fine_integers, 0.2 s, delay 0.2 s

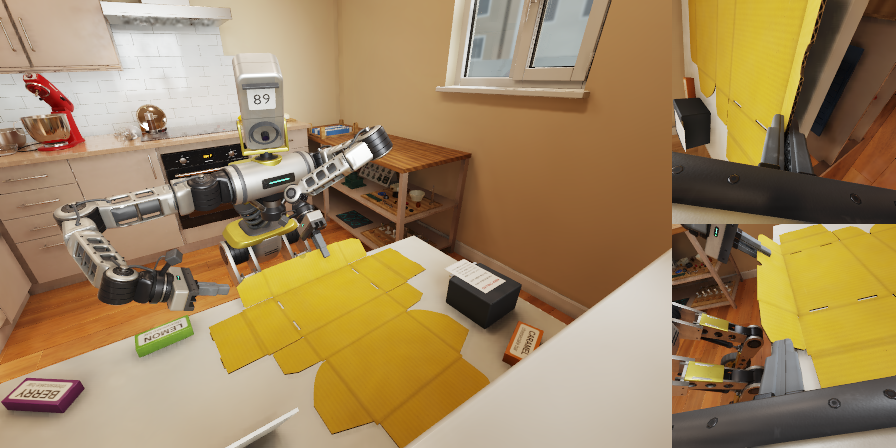R 343 -295 845, 6 88 -47, 100 -7 1, 0. L 343 6 821, 73 -3 -68, -68 4 -73, 3. Base. Camera 978 -420 1309, -71 53 -45, 61 79 -3
34325,-29456,84534,-16193,-15207,-9770,0,34345,599,82069,-16929,17860,-7691,270,0,0,0

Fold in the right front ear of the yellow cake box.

34338,-29455,84521,-16201,-15202,-9753,0,35880,537,83320,-19558,20536,-3985,0,1,7,2
